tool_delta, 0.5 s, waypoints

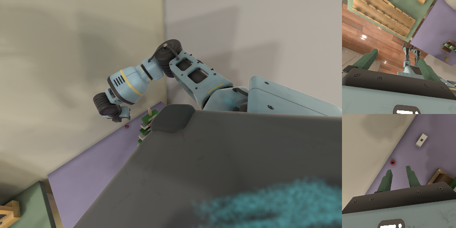R -265 475 446, -3 88 47, 100 -1 7, 38. L -418 13 -253, 0 100 0, 46 0 89, 110. Base. Head -63 45. Camera 622, 0 71 71, 100 0 0

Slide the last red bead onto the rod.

R501467607508504487500 L500500500 B500500500
